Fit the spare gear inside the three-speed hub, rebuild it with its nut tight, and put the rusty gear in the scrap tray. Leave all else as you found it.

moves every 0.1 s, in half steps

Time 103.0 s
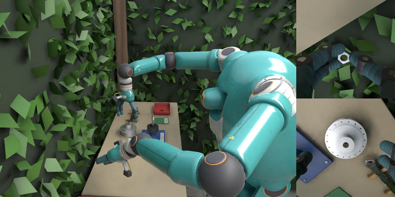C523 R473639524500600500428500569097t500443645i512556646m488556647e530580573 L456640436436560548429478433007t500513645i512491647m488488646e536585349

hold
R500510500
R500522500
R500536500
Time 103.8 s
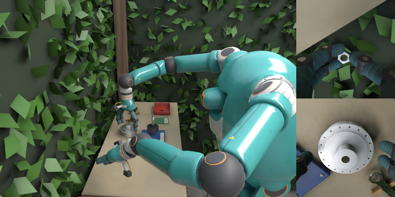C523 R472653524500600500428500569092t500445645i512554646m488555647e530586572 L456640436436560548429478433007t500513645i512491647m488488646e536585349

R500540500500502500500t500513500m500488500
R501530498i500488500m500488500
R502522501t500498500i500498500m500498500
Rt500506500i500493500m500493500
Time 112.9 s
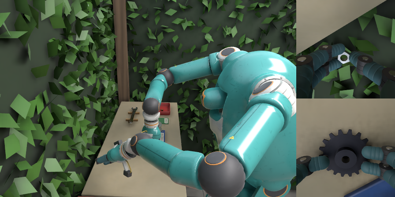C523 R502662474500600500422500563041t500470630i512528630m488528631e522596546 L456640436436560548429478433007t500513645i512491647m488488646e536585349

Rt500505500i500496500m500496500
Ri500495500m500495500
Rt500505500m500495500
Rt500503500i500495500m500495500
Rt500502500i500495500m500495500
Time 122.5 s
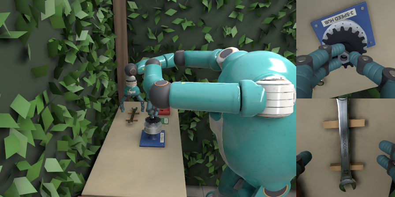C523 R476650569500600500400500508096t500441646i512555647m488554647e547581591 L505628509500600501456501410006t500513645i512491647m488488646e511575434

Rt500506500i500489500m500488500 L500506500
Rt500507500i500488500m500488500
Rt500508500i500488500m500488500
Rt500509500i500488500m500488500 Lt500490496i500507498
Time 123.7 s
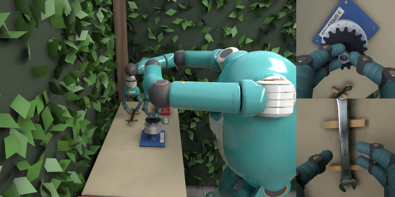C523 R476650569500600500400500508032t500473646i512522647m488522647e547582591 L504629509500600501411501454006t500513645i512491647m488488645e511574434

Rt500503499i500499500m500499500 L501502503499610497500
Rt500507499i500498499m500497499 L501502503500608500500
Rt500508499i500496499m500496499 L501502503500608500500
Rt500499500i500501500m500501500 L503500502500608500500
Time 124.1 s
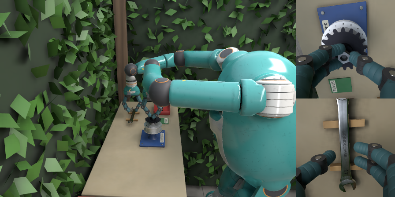C523 R476650569500600500400500508024t500478645i512519646m488519646e547582591 L504629510501600500406501534006t500513645i512491647m488488645e511572435

Rt500499501i500503501m500503501 L503500502498610499500
Rt500497501 L503502502498610499500
L503502502499608497500
Rm500501500 L504500500499608497500
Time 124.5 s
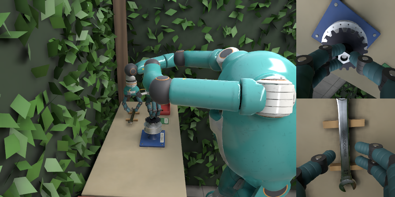C523 R476650569500600500400500508028t500477645i512521647m488522647e547581591 L504629510501600499460501592006t500513645i512491647m488489645e512571436

L504500500501610498500
L504500500500608500500
L504500498500608500500
L504500498499608497500
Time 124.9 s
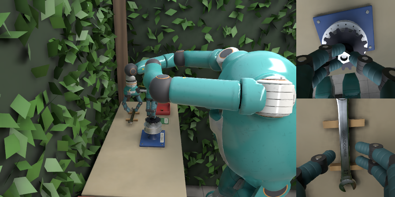C523 R476650569500600500400500508028t500477645i512522647m488522647e547581591 L505629510500600499540501592006t500513645i512491647m488489646e512570436

L504500498499608497500
L504500498498608499500
L502500497500608500500
L502500497498608499500e497506493
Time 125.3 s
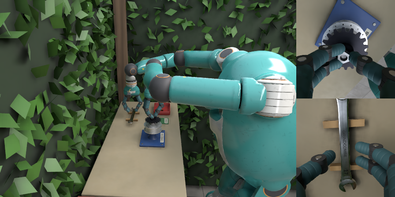C523 R476650569500600500400500508028t500477645i512522647m488522647e547581591 L505629510499600499594501533006t500512645i512491647m488488646e512570436

L500500496498608499500
L500500496499608497500
L500500496499610497500
L499500497500608500500
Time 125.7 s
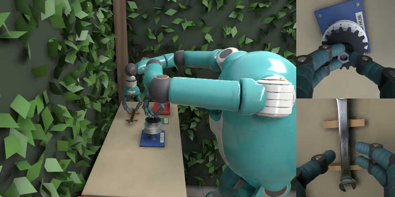C523 R476650569500600500400500508028t500477645i512522647m488522647e547582592 L505629510499600500589501453006t500512645i512491647m488488646e511570435

L498500496500608500500
L499500497498582499500t500494497i500505498m500504498
L498500499498538499500t500499500i500501500m500501500
L498500499500506500500t500502500i500499500m500499500
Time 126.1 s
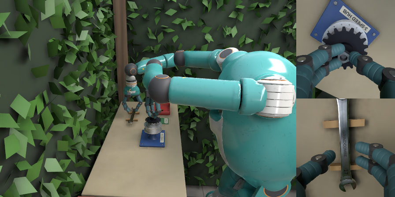C523 R476650569500600500400500508028t500477645i512522647m488522647e547582592 L505629509499600500549501413007t500513645i512491647m488487646e511570435

L500500500500494500500t500503500i500497500m500497500
L500502500500490500500t500504500i500496500m500496500
L500502500500486500500t500506500i500489500m500493500
L500500500500460500500i500489499m500492500
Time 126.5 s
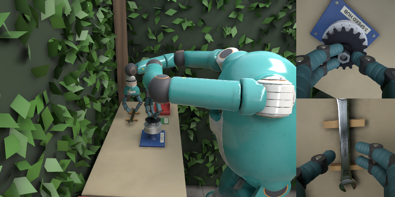C523 R476650569500600500400500508028t500477645i512522647m488522647e547582592 L505629509499600501553501415013t500516645i512489647m488484646e511570435

L500500500500422500500t500503500i500489499m500495500
L501500503501396503500i500494499m500499500
L501500503501388503500i500500501
L501500503500386500500m500502500
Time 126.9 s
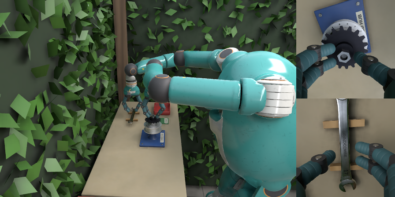C523 R476650569500600500400500508028t500477645i512522647m488522647e547582592 L505629510498600500596501472025t500520645i512477646m488479646e511570435

L501500503500386500500
L499500502502386501500i500502500
L499500502501386503500e502508501
L499500502499386502500
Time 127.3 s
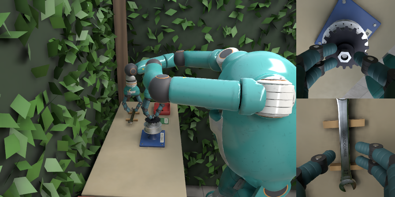C523 R476650569500600500400500508028t500477645i512522647m488522647e547582592 L505629510499600499584501555023t500520645i512480647m488481646e511570436

L499500502500386500500
L497500501502388501500
L497500501501386503500
L498500499501386503500
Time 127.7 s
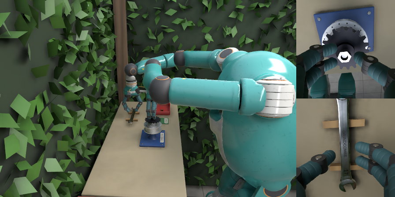C523 R476650569500600500400500508028t500477645i512522647m488522647e547582591 L505629510501600499524501597023t500520645i512480647m488481646e511571437

L498500499502386501500
L498500499500386500500
L498500499500386500500
L498500499499386502500
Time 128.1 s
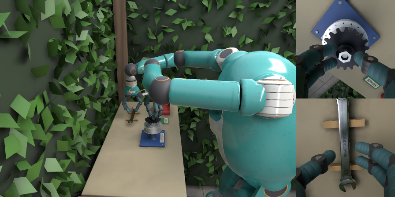C523 R476650569500600500400500508028t500477645i512522647m488522647e547582591 L504629510501600500433501574023t500520645i512480647m488481646e511572436

L499500497499386502500e500510496
L499500497502388501500
L501502498502386501500
L501500498500386500500
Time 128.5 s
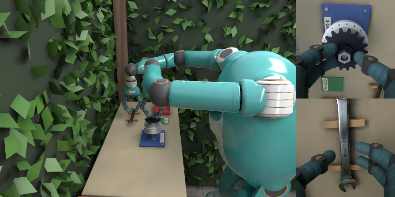C523 R476650569500600500400500508028t500477645i512522647m488522647e547582591 L504629510501600501400501508023t500520645i512480647m488481646e511573435

L501500498500386500500
L501500498499386502500
L501500498499386502500
L503500499502412501500
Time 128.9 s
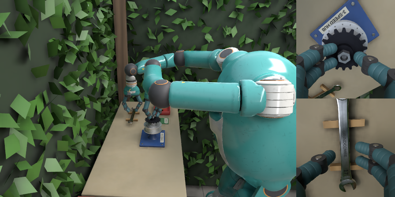C523 R476650569500600500400500508028t500477645i512522647m488522647e547582591 L504629509500600501437501422023t500520645i512480647m488481646e511574434

L502500501502458501500
L500500500
hold
hold
Lt500495500i500506500m500504501
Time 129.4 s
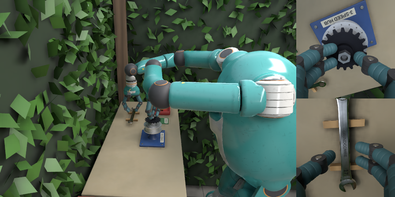C523 R476650569500600500400500508028t500477645i512522647m488522647e547582591 L505629509500600501452501412023t500520645i512480647m488481646e511574434

hold
Li500506500m500504500
Lt500495500i500506500m500506500
Lt500495500i500500499m500506499
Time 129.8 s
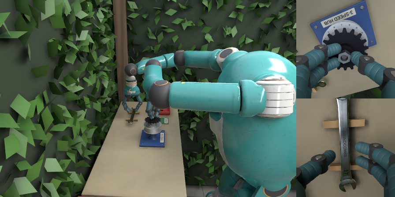C523 R476650569500600500400500508028t500477645i512522647m488522647e547582591 L505629509500600501452501412012t500515646i512486647m488486647e511574434

Lt500498500m500505500
Lt500497499i500504499m500502499
Lt500493496i500508498m500505497
hold
Lt500494498i500504499m500505498
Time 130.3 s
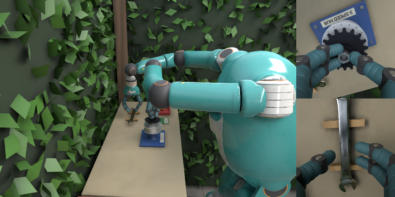C523 R476650569500600500400500508028t500477645i512522647m488522647e547582591 L505629509500600501452501412008t500513645i512489646m488487646e511574434

L500500500500524500500t500494498i500503499m500506498
L499500502498568499500t500492497i500504498
L499500502498598499500
L499500502499608497500t500491496i500505498m500507497
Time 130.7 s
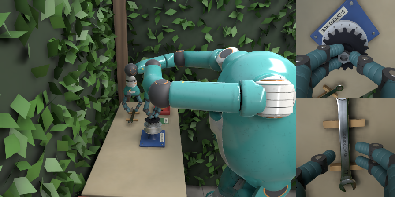C523 R476650569500600500400500508028t500477645i512522647m488522647e547582591 L504630509500600501419501441007t500513645i512490646m488487646e511574434

L499500502499608497500m500507498
L501500503500610500500
L502498501500610500500t500490496i500506498m500508497
L502500501499610497500
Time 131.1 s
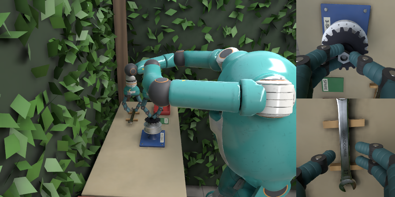C523 R476650569500600500400500508028t500477645i512522647m488522647e547582591 L504630510501600501400501509007t500513645i512490646m488488646e511572435

L503500502499608497500t500488495i500507498m500509497
L503500502500610500500
L503500499500610500500
L503500499498610499500
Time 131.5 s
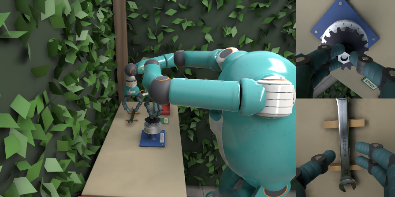C523 R476650569500600500400500508028t500477645i512522647m488522647e547582591 L504630510501600500439501579006t500513645i512491646m488488646e511571436

L503500499498610499500e501504503
L503500499499608497500
L504500498499608497500
L504500498500610500500
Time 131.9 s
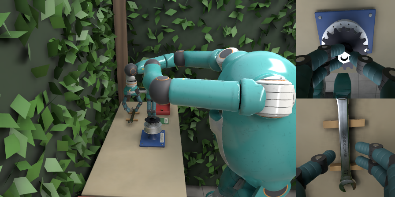C523 R476650569500600500400500508028t500477645i512522647m488522647e547582591 L505630510501600499527501596006t500513645i512491646m488488646e512571437

L504500498500610500500
L502500497498610499500
L502500497498608499500
L502500497499608497500
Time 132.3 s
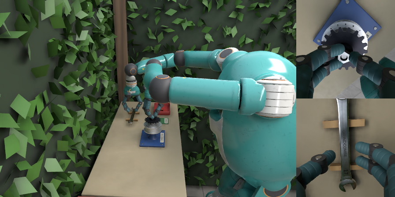C523 R476650569500600500400500508028t500477645i512522647m488522647e547582591 L505630510499600499589501545006t500513645i512490646m488488646e511570436

L500500496499610497500
L500500496500610500500
L500500496500610500500
L498500496498608499500
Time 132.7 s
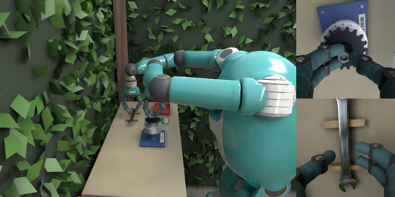C523 R476650569500600500400500508028t500477645i512522647m488522647e547582591 L505630510498600500594502465006t500512645i512490646m488488646e511570435

L498500496499608497500
L498502496499608497500
L499502497498582499500t500494497i500504498m500504498
L498502499500536500500t500501500i500501500m500500501
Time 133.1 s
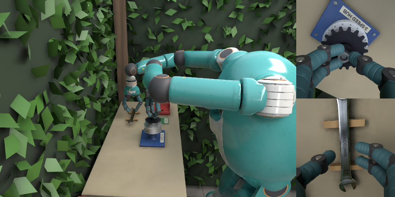C523 R476650569500600500400500508028t500477645i512522647m488522647e547582591 L505630509499600501545501411006t500513645i512490646m488488646e511569434

L500502500500502500500t500502500i500499500m500498500
L501500498500488500500t500503500i500497500m500497500
L500502500500460500500t500503500i500496500m500496500
L500502500500420500500t500505500i500492500m500494500
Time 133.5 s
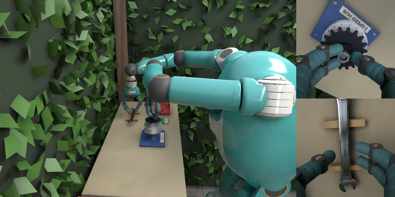C523 R476650569500600500400500508028t500477645i512522647m488522647e547582591 L505630509499600501549501413011t500515645i512488646m488486646e511569434

L500500500499394502500i500491500m500494500
L499500502499386502500t500503500i500491500m500494500e503508507
L501500503502386501500i500493501
L501500503502386501500i500499500m500499500
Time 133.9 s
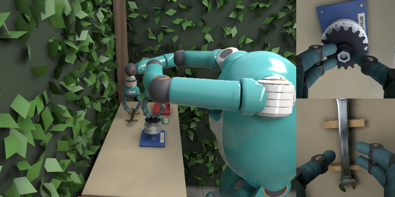C523 R476650569500600500400500508028t500477645i512522647m488522647e547582591 L505630510499600499596501473023t500520645i512480646m488480646e511571435

L499500502500386500500i500502500m500501500
L499500502500386500500
L499500502501386503500i500502500
L499500502501386503500
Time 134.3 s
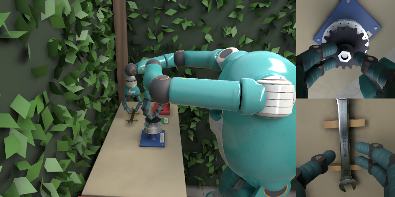C523 R476650569500600500400500508028t500477645i512522647m488522647e547582591 L505630510500600499577501564023t500520645i512480646m488480646e511571436

L499500502501386503500
L497500501500384500500
L497500501500386500500
L497500501502386501500
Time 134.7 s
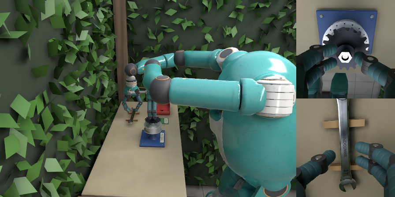C523 R476650569500600500400500508028t500477645i512522647m488522647e547582591 L505630510501600499501501600023t500520645i512481646m488480646e512571436

L498500499501386503500
L499500497499386502500
L498500499500386500500e499512497
L498500499502386501500
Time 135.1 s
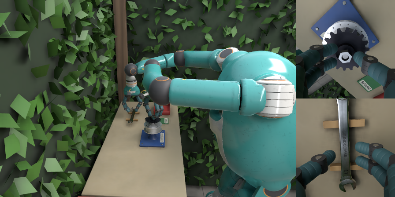C523 R476650569500600500400500508028t500477645i512522647m488522647e547582591 L504630510501600500424501565023t500520645i512481646m488480646e511572436

L501502498501386503500
L501498498499386502500
L501500498500386500500
L501500498502386501500
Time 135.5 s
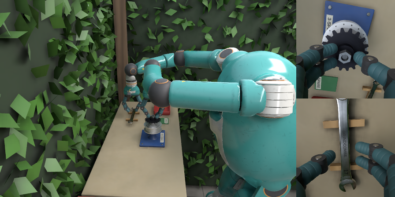C523 R476650569500600500400500508028t500477645i512522647m488522647e547582592 L504630509501600501401501485023t500520645i512481646m488480646e511573435

L501500498502386501500
L501500498500386500500
L501500498500412500500
L502500501500456500500
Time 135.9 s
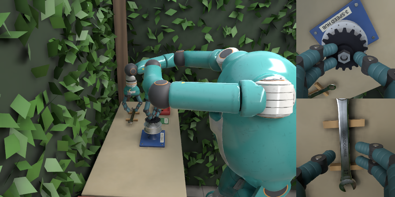C523 R476650569500600500400500508028t500477645i512522647m488522647e547582591 L505630509500600501441501419023t500520645i512481646m488480646e511574434

hold
L500500500
hold
Lt500496500i500504500m500504500
hold
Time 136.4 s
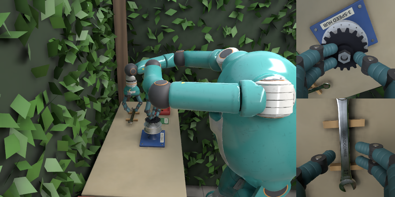C523 R476650569500600500400500508028t500477645i512522647m488522647e547582591 L505630509500600501445501416022t500520645i512481646m488481646e511574434

Lt500496500i500504500m500504500
Lt500496500i500504500m500504500
Lt500496500i500504500m500499500
Lt500496500i500504500m500499500
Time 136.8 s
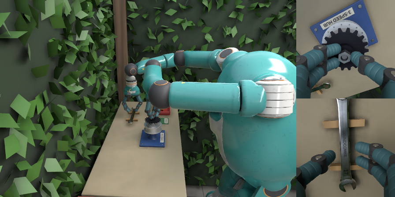C523 R476650569500600500400500508028t500477645i512522647m488522647e547582591 L505630509500600501445501416013t500515645i512486646m488484646e511574434

Lt500499500i500499500m500501500
Lt500495498i500503499m500505499
Lt500491496i500507497m500509498
Lt500488494i500510496m500510496
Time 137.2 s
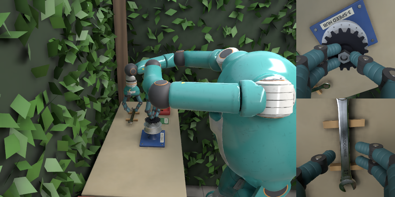C523 R476650569500600500400500508028t500477645i512522647m488522647e547582591 L505630509500600501445501416011t500514645i512486647m488485646e511574434

L500502500500524500500t500492496i500507497m500505498
L499500502500568500500t500491497i500504499m500506498
L499500502500598500500t500492497i500502500m500505499
L501500503498606499500i500504499
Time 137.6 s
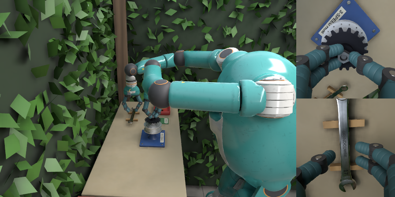C523 R476650569500600500400500508028t500477645i512522647m488522647e547582591 L504630509500600501415501447007t500512645i512489645m488487646e511574434

L501500503498608499500
L501500503500610500500t500490496i500506498m500507498
L502500501501610498500t500489495m500507497
L502500501498610499500t500488495i500507497m500508497
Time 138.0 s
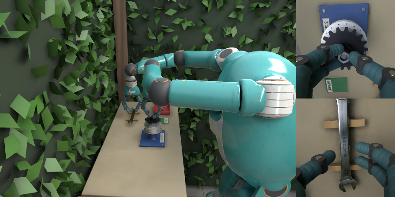C523 R476650569500600500400500508028t500477645i512522647m488522647e547582591 L504630510501600501404501526007t500513645i512490645m488487646e511572435

L502502501498610499500
L502500501498608499500i500506498
L503500499500608500500
L503500499500610500500
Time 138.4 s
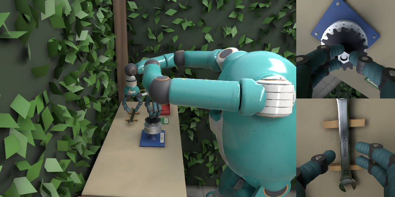C523 R476650569500600500400500508028t500477645i512522647m488522647e547582592 L504630510501600500454501589007t500513645i512490645m488488646e511571436

L503500499498608499500
L503500499498608499500e502504504
L503500499498608499500
L502500497499608497500
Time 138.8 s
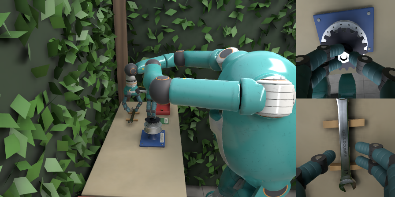C523 R476650569500600500400500508028t500477645i512522647m488522647e547581591 L505630510500600499534501594006t500512645i512490646m488488646e512571437

L502502497499608497500
L502502497500608500500
L500502496500608500500
L500502496498608499500
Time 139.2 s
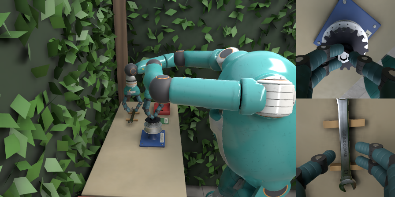C523 R476650569500600500400500508028t500477645i512522647m488522647e547582591 L505630510499600499588501548006t500512645i512490646m488488646e512570436

L500502496498608499500
L499502497498608499500
L498502496499608497500
L498502496499610497500
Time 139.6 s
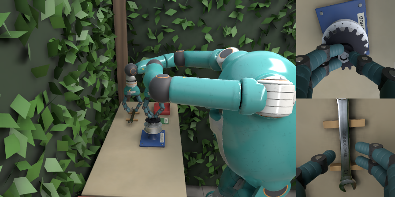C523 R476650569500600500400500508028t500477645i512522647m488522647e547582591 L505630510499600500592501460007t500512645i512490645m488488646e511570435

L499502497498610499500
L498502499500608500500
L498502499501582498500t500494498i500503499m500503499
L498502499498536499500t500499500i500500501m500500501
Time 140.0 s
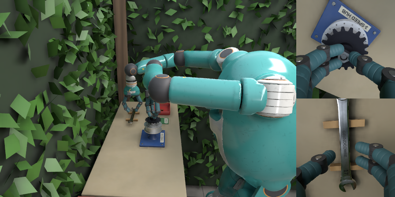C523 R476650569500600500400500508028t500477645i512522647m488522647e547582591 L505630509499600501540502408007t500512645i512490645m488488646e511569434

L500502500498502499500t500501500i500499500m500498500
L500502500500486500500t500503500i500497500m500497500
L500504500500460500500t500504500i500496500m500496500
L500502500500420500500t500506499i500493500m500494500
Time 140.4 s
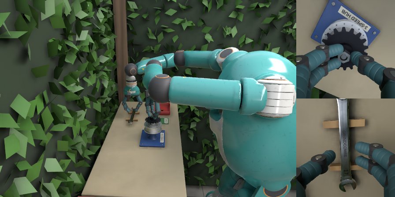C523 R476650569500600500400500508028t500477645i512522647m488522647e547582591 L505630509499600501549501413011t500515646i512488645m488486645e511569434

L499502502499394502500t500505500i500491501m500493501
L499502502499384502500i500491501m500493501e501508505
L499502502502384501500i500492502m500496501
L499500502502386501500i500496501m500500501
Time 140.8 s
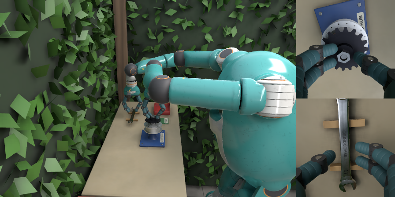C523 R476650569500600500400500508028t500477645i512522647m488522647e547582591 L505630510499600500597501478024t500520645i512479646m488479646e511571435

L499498502499386502500i500501500
L501500503499386502500i500502500m500502500
L499500502502386501500
L497500501502386501500
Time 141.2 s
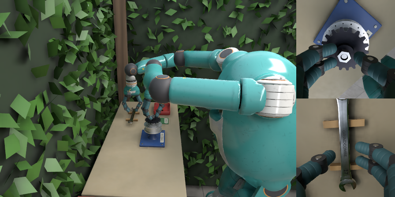C523 R476650569500600500400500508028t500477645i512522647m488522647e547582591 L505630510500600499580501559023t500520645i512480646m488480647e511571436

L497500501500384500500i500501500
L499500502499386502500
L499500502501386503500
L498500499501386503500e499510497
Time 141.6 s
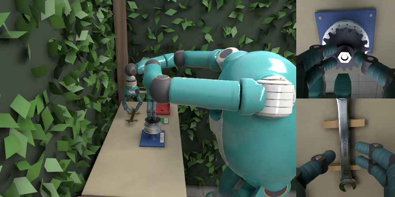C523 R476650569500600500400500508028t500477645i512522647m488522647e547582591 L505630510500600499506501600023t500520645i512480646m488480647e511571436

L497500498502386501500
L498500499502388501500
L499500497500386500500
R500500500 L501500498500386500500
